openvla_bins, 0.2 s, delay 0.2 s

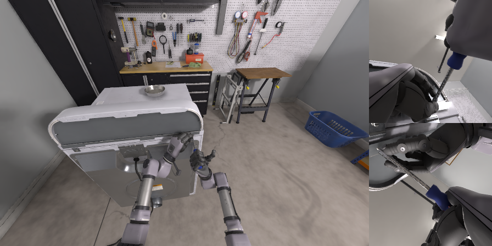R 86 110 522, 34 -79 -52, -94 -26 -22, 17, tips 8 9 123, 21 40 63, 5 41 65, -11 35 59, -27 36 57. L 34 76 658, 71 -42 56, -2 78 62, 6, tips 16 -38 124, 22 -62 125, 5 -56 126, -11 -37 59, -27 -36 54. Base. Head 0 40. Camera 1385, 0 -76 -64

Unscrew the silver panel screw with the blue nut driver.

128 128 127 131 129 129 48 128 128 128 129 130 129 128 127 127 128 128 129 128 126 127 128 128 128 128 128 128 9 128 128 128 128 128 128 128 128 127 128 128 128 128 128 128 128 128 128 128 128
